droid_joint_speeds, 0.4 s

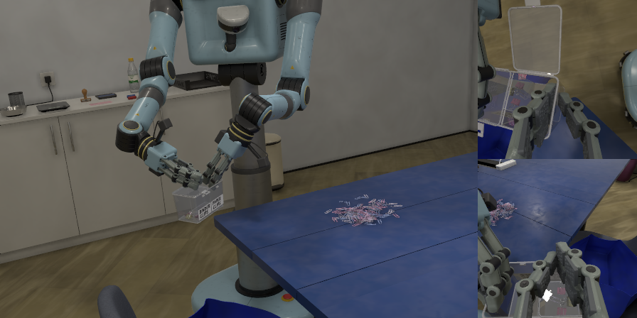R joints 45 -12 28 -120 64 -97, 603 94 140, 16 88 -44, 98 -19 -1, 0. L joints 18 -4 82 30 -88 -94, 511 82 102, 17 -56 -81, -97 4 -23, 2. Torso joints 532. Camera 1722 669 548, -89 -37 -28, -36 93 -9

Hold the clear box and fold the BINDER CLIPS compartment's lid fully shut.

[-0.17, 0.02, 0.45, -0.12, 0.18, 0.25, 1.00, 0.00, 0.00, 0.00, 0.00, 0.00, 0.00, 1.00, 0.000]
